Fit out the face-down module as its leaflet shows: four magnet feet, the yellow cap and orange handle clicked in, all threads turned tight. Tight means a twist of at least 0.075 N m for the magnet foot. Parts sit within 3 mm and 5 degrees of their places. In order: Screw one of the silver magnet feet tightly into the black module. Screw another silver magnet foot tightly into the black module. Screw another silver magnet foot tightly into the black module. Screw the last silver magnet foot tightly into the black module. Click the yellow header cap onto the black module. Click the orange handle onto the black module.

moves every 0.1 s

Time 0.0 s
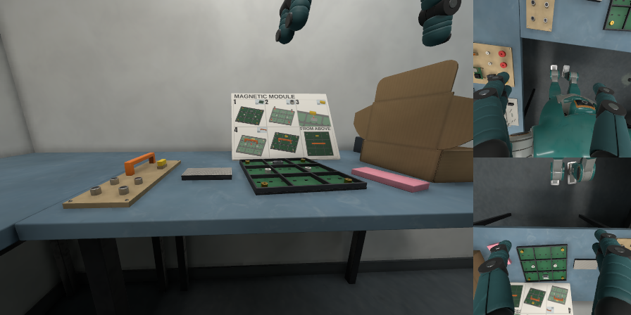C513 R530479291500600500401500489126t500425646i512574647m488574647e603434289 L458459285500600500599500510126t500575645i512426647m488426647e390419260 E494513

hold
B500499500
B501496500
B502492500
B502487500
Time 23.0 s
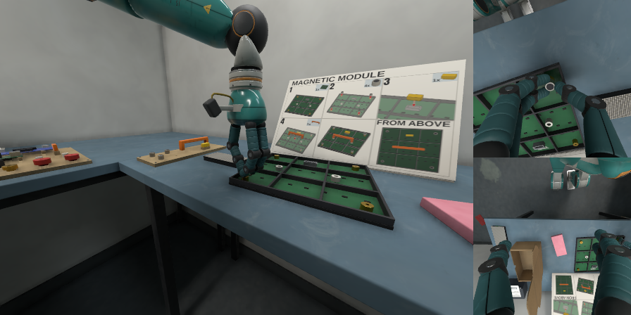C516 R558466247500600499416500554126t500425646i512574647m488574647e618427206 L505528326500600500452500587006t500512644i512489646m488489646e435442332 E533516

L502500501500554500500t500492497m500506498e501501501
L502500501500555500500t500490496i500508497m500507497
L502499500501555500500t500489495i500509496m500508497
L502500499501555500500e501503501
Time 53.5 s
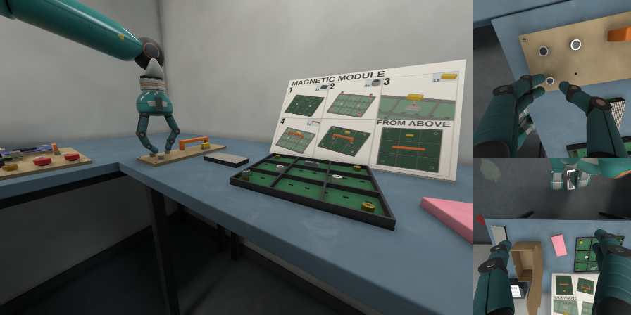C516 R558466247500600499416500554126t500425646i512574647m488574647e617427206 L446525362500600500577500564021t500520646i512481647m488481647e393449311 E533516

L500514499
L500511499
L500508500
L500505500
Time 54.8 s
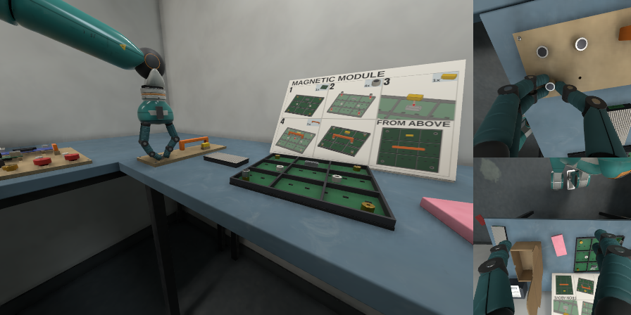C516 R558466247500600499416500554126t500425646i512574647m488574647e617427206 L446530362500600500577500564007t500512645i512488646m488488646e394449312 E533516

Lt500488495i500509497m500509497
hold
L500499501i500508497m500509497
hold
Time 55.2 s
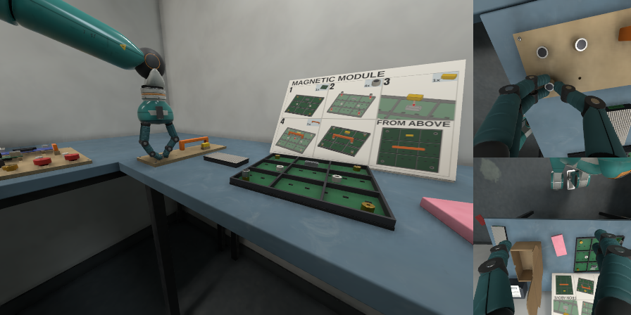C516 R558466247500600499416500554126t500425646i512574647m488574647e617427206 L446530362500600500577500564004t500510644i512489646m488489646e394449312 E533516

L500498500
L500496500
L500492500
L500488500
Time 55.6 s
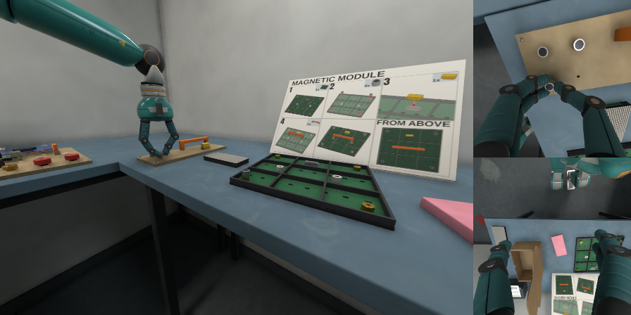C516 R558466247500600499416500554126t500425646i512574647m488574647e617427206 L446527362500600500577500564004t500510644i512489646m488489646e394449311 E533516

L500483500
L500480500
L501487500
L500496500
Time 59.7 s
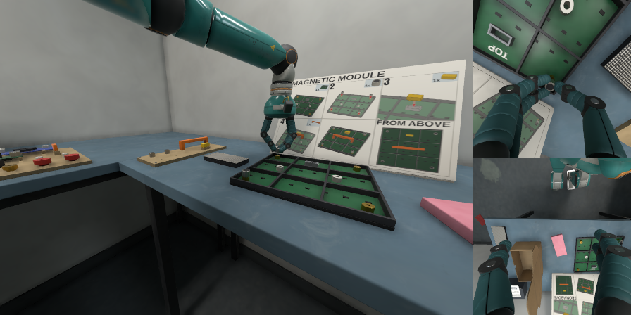C516 R558466247500600499416500554126t500425646i512574647m488574647e617427206 L532526367500600500400500505005t500511645i512489646m488490646e465454335 E533516

L500505500
L500503500
hold
L500501500
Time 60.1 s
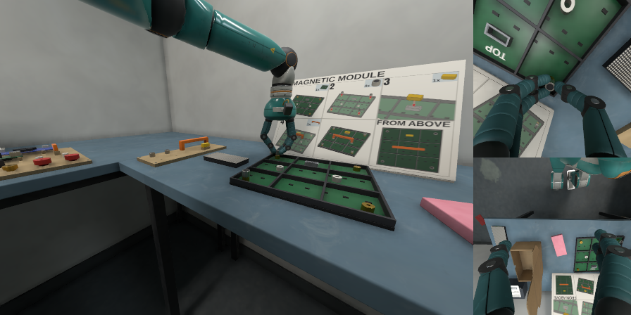C516 R558466247500600499416500554126t500425646i512574647m488574647e617427206 L532527367500600500400500505005t500511645i512489646m488490646e465454335 E533516

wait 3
L500501500
L500502500
L500502500500502500500
L500502500500506501500
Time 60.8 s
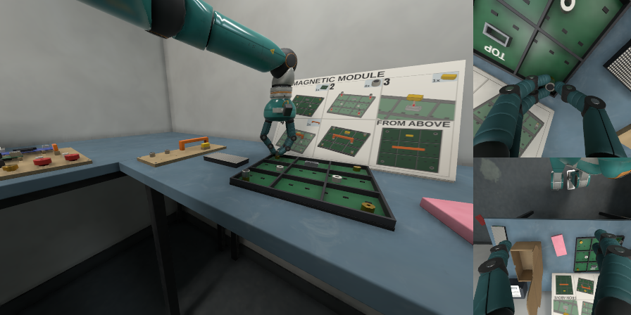C516 R558466247500600499416500554126t500425646i512574647m488574647e617427206 L532528367500600500400500506005t500511645i512490646m488490645e465455335 E533516

L500502501500517501500
L500502501500530500500
L500502501500544500500
L500502502500554501500t500491497i500505498
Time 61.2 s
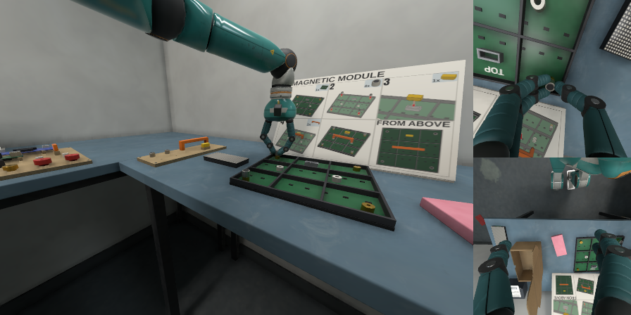C516 R558466247500600499416500554126t500425646i512574647m488574647e617427206 L532528367501600500411500546005t500511645i512490646m488490645e465456335 E533516

L500502502500559501500
L501502502500559501500
L501502502500559501500e501502499
L501502501500559500500
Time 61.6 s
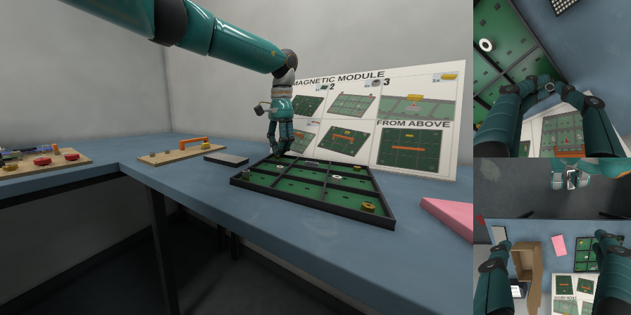C516 R558466247500600499416500554126t500425646i512574647m488574647e617427206 L533528368500600500478500598004t500511645i512489646m488489645e466458335 E533516

L501502501500560500500t500494497
L501502500500559501500
L501502500501559501500m500506498
L501502500500559500500
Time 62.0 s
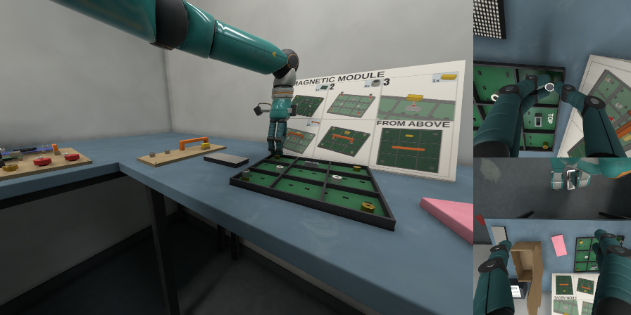C516 R558466247500600499416500554126t500425646i512574647m488574647e617427206 L533528367500600500562500579005t500511645i512489646m488489645e466460336 E533516

L501502500500559501500t500493497i500506498m500507497
L501502499500560501500t500492497
L500502499500559500500i500507498m500508497
L500502499500559500500i500507497e498500500
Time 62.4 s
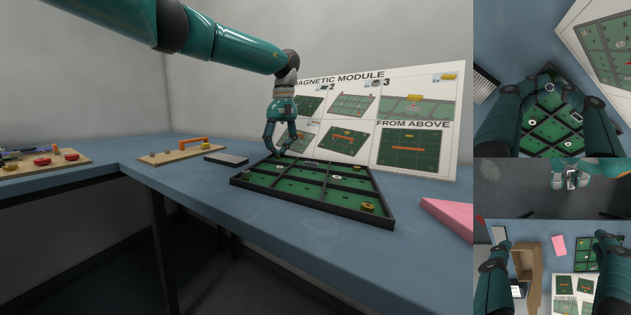C516 R558466247500600499416500554126t500425646i512574647m488574647e617427206 L534528367500600500600500502004t500511645i512489646m488489645e466461336 E533516

L499502499500559500500
L499502499500560500500
L499502499500559500500
L499502499500558501500
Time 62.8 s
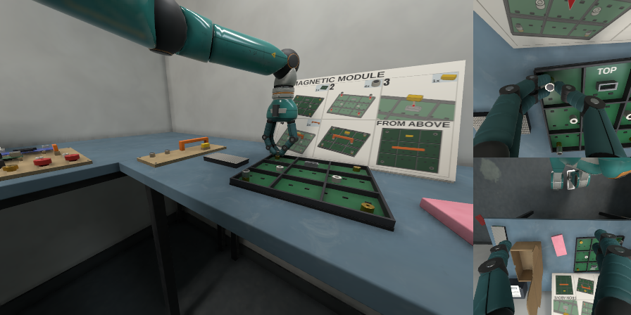C516 R558466247500600499416500554126t500425646i512574647m488574647e617427206 L533528366500600500566500425004t500511645i512490645m488490645e465462336 E533516

L499502500500559501500
L498502500500559500500
L498501500500559500500i500505498
L498502500500558500500
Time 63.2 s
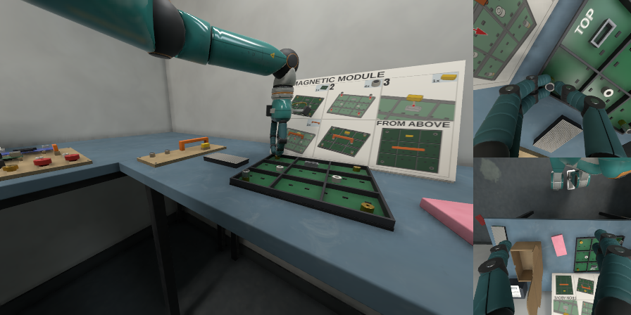C516 R558466247500600499416500554126t500425646i512574647m488574647e617427206 L533528366500600500484500401004t500511645i512490645m488490645e464463336 E533516

L498502501500559501500e499500500
L499501501500555501500
L499502501500534500500
L499502500500512500500
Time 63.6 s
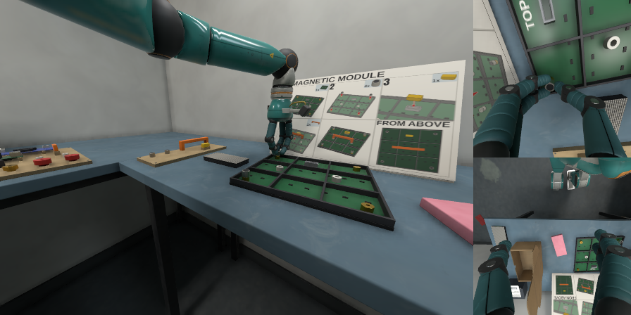C516 R558466247500600499416500554126t500425646i512574647m488574647e617427206 L532528366500600500422500437004t500511645i512490646m488490645e463463336 E533516

hold
hold
L500500500t500494497i500505498m500505498
L500499500500498500500t500498499i500502499m500502499
L500499500500494500500t500501500i500499500m500499500
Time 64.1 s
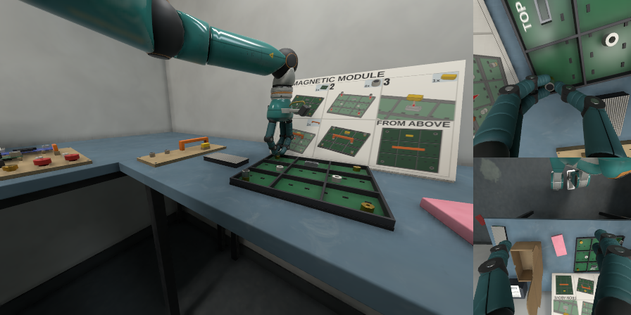C516 R558466247500600499416500554126t500425646i512574647m488574647e617427206 L532528366500600500421500438005t500511645i512489646m488489646e463463336 E533516

L500499500500487500500t500502500i500498500m500498500
L501499500500469500500t500503500i500497500m500497500
L501499500500452500500t500504500i500495500m500496500
L501500500500445500500t500504500
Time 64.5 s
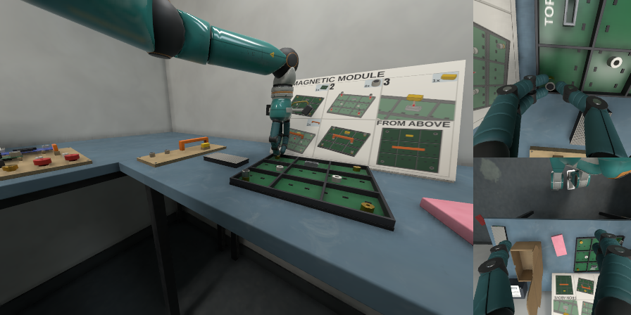C516 R558466247500600499416500554126t500425646i512574647m488574647e617427206 L533528366500600500455500411011t500515645i512486646m488486646e464463336 E533516

L501500500500443499500i500498500m500498500
L501500500500443499500t500502500i500499500m500499500e502495500
L501500501500443500500t500502500i500499500m500499500
L501500501500443500500i500499501m500498501
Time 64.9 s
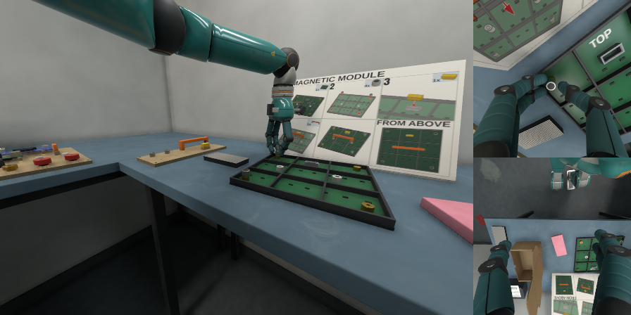C516 R558466247500600499416501554126t500425646i512574647m488574647e617427206 L533528366500600500537500407017t500518645i512484646m488484646e465462336 E533516

L501500501500443499500i500499501
L501500501500443499500
L500500501500444500500
L500500501500444500500
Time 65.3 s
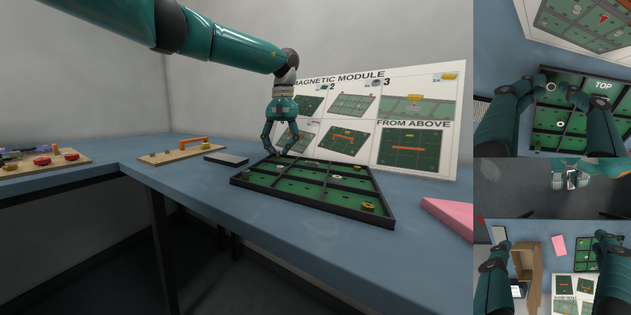C516 R558466247500600499416500554126t500425646i512574647m488574647e617427206 L533528367500600500594500467019t500519645i512483647m488482647e465461336 E533516

L500500501500443500500e501495499
L500500501500444500500
L500500501500443500500
L499500501500444500500
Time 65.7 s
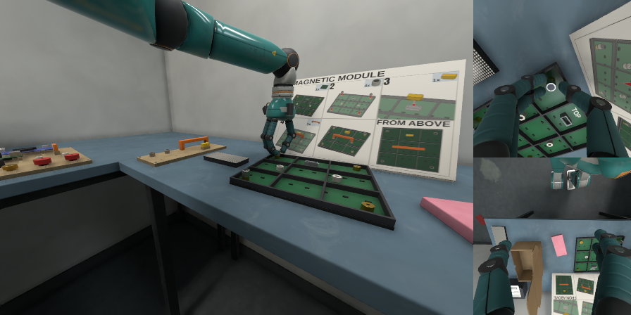C516 R558466247500600499416500554126t500425646i512574647m488574647e617427206 L533527367500600500587500549019t500519645i512483647m488482647e466460336 E533516

L499500501500444500500
L499500500500443500500
L499501500500443500500e500495499
L499500500501444500500
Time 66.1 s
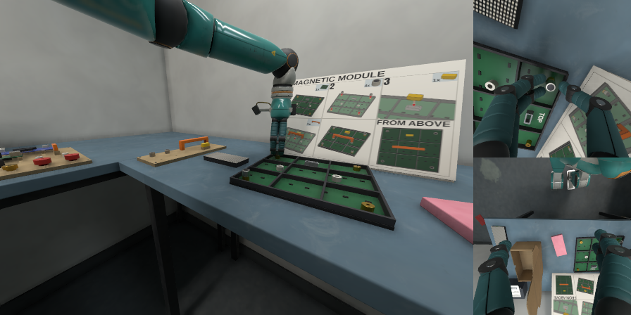C516 R558466247500600499416500554126t500425646i512574647m488574647e617426206 L533528367500600500521500598019t500519645i512483647m488482647e466458336 E533516

L499499500501443500500
L499500499500443499500
L499500499500443499500
L499500499500444500500
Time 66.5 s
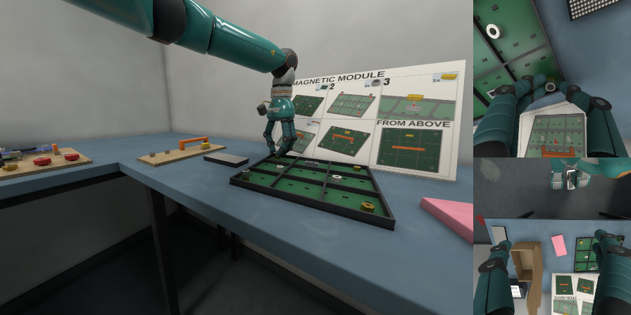C516 R558466247500600499416501554126t500425646i512574647m488574647e617427206 L532528367500600500440500580019t500519645i512483647m488482647e465457335 E533516

L499500499500444500500e502494499
L500500499500443499500
L501500499500447499500
L499501500500467500500
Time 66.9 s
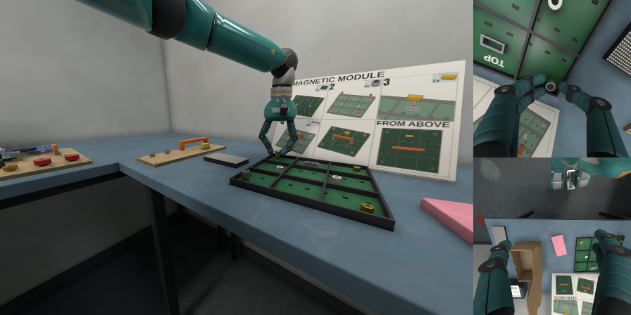C516 R558466247500600499416500554126t500425646i512574647m488574647e617427206 L532528367500600500401500510019t500519645i512483647m488482647e466455335 E533516

L500500500500488500500
hold
hold
L500500500500500500500t500497500i500504500m500504500
Lt500496500i500505500m500505500
